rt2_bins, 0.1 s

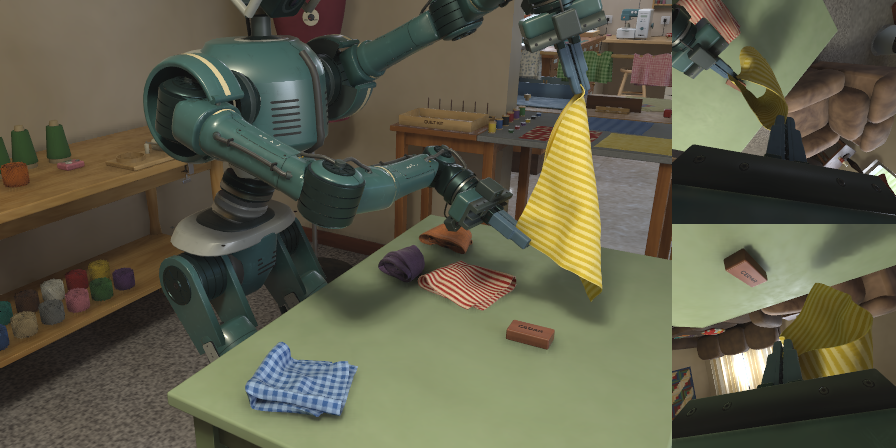R 554 21 955, 89 -18 -43, 20 98 1, 2. L 606 53 1209, 34 15 -93, 82 44 37, 2. Base. Camera 849 -977 1362, -52 78 -35, 83 55 -2

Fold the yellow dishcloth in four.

0 127 125 127 126 132 133 255 126 129 128 126 130 126 255 128 128 128
